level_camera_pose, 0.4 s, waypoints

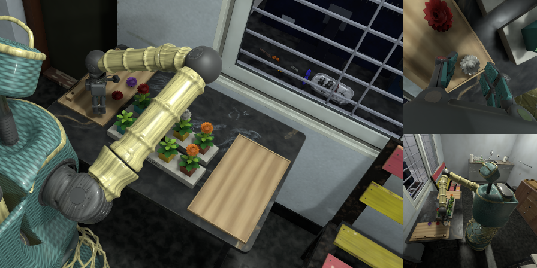R -220 1359 1199, 0 100 0, 13 0 -99, 60. Base. Camera 1428, 12 77 62, 99 -15 0
R445840550500600500513500401060 B500500500

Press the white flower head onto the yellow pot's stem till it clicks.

R445847550500600500514500401060
